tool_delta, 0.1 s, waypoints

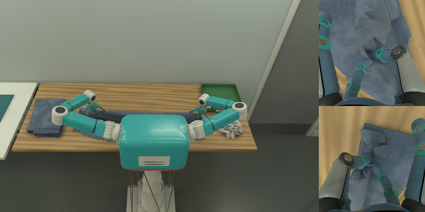R 384 1531 1411, 0 99 12, -52 10 -85, 0, tips 0 -7 120, 75 0 122, 0 6 118, -82 0 120. L -440 1489 1393, -2 98 22, -20 -22 96, 0, tips 0 9 120, 76 0 122, 0 -5 118, -75 0 122. Base. Camera 1643, 3 71 70, 100 -4 0

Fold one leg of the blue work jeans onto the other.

R510512509502500497500t500524480i501500500m500470470r497500497 L505484511499500500500t500476480i501500500m500530471 B500500500
